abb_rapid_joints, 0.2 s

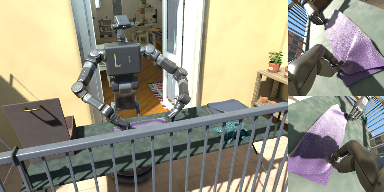R joints 52 27 -74 70 92 -54 -64, 468 -68 780, 3 0 -100, -3 100 0, 0, tips 13 39 124, 25 50 126, 4 52 126, -12 47 122, -28 49 109. L joints 36 47 -51 74 97 -64 -81, 446 277 781, 3 0 -100, -10 100 -1, 0, tips 8 -38 124, 17 -52 125, 3 -54 127, -13 -47 122, -28 -49 109. Torso joints 358. Base. Camera 1698 -135 1623, -89 16 -42, 19 98 -4
T_ROB_R: MoveAbsJ [51.9,27.1,-73.5,70.2,91.8,-54.3,-64.4], vmax, fine, tool0;
T_ROB_R: g_MoveTo 0.0;
T_ROB_R: Set_thumb [12.8,39.1,123.6];
T_ROB_R: Set_index [24.5,50.0,125.6];
T_ROB_R: Set_middle [4.2,51.8,126.0];
T_ROB_R: Set_ring [-12.4,47.3,121.8];
T_ROB_R: Set_little [-27.6,48.8,109.4];
T_ROB_L: MoveAbsJ [36.5,47.4,-50.6,73.6,96.5,-63.5,-80.9], vmax, fine, tool0;
T_ROB_L: g_MoveTo 0.5;
T_ROB_L: Set_thumb [8.3,-37.7,124.1];
T_ROB_L: Set_index [17.1,-52.3,125.4];
T_ROB_L: Set_middle [3.4,-54.1,127.0];
T_ROB_L: Set_ring [-12.8,-47.5,121.9];
T_ROB_L: Set_little [-27.6,-49.1,109.2];
Set_torso [358.0];
Set_base [0.0,0.0,0.0];

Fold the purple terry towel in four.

T_ROB_R: Set_thumb [18.5,65.0,111.6];
T_ROB_R: Set_index [19.7,36.2,119.1];
T_ROB_R: Set_middle [5.2,40.8,121.0];
T_ROB_R: Set_ring [-12.4,47.5,121.8];
T_ROB_R: Set_little [-27.5,48.8,109.4];
T_ROB_L: g_MoveTo 0.0;
T_ROB_L: Set_thumb [19.0,-68.3,110.5];
T_ROB_L: Set_index [19.8,-36.7,118.3];
T_ROB_L: Set_middle [4.6,-42.6,121.4];
T_ROB_L: Set_ring [-12.8,-47.4,121.9];
T_ROB_L: Set_little [-27.8,-49.3,109.2];
Set_base [0.0,-0.1,0.0];
